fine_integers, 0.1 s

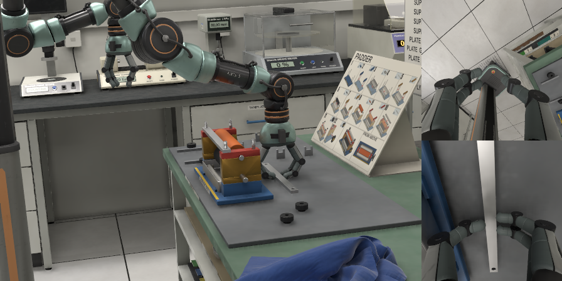R 508 -340 829, 0 0 -100, 95 -31 0, 16, tips 0 -18 130, 12 15 131, -12 15 131. L 380 334 1017, 0 0 -100, 59 -81 0, 32, tips 0 25 146, 12 -24 147, -12 -24 147. Base. Camera -440 -1730 1332, 47 85 -23, 87 -49 -5
50787,-33972,82932,25361,18449,-4,1560,0,-1814,12956,1151,1460,13069,-1151,1454,13076,38013,33368,101718,29881,9691,-5,3236,0,2519,14585,1152,-2448,14682,-1151,-2405,14661,0,0,0

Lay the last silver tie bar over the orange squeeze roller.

50675,-33956,82701,25378,18449,-36,39,0,-1008,12462,1152,854,12673,-1152,747,12680,38042,33356,101716,29891,9694,-8,3230,0,2516,14590,1151,-2511,14682,-1152,-2415,14656,3,-3,1
